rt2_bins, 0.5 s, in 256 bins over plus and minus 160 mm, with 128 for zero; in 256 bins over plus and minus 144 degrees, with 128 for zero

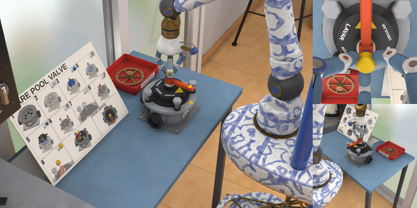R 446 52 192, 0 -1 -100, 52 85 -1, 20, tips 0 -17 145, 17 10 145, -15 8 145. Base. Camera -188 1262 1195, 38 -66 -64, -87 -49 0

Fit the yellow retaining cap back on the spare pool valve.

0 128 128 121 128 128 128 246 128 128 128 128 128 128 128 129 129 128 128 128
